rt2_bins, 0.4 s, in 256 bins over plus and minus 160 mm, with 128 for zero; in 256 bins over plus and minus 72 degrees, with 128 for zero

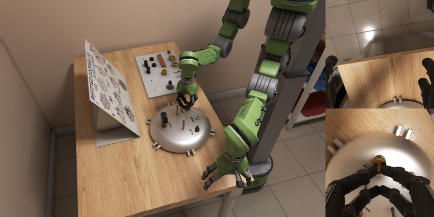R 393 99 869, 0 0 -100, -83 55 0, 3, tips 18 -9 146, 18 9 146, -18 4 146, -18 -5 146. L 356 552 938, 0 -1 -100, 100 -8 0, 126, tips 18 74 147, 18 -74 147, -18 -74 147, -18 74 147. Base. Camera 613 937 1730, -8 -69 -72, -99 15 -3

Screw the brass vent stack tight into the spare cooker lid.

0 133 117 128 128 128 39 255 128 128 128 128 128 128 128 128 128 128 128 128 128 128 128 128 128 128 0 128 128 128 128 128 128 128 128 128 128 128 128 128 128 128
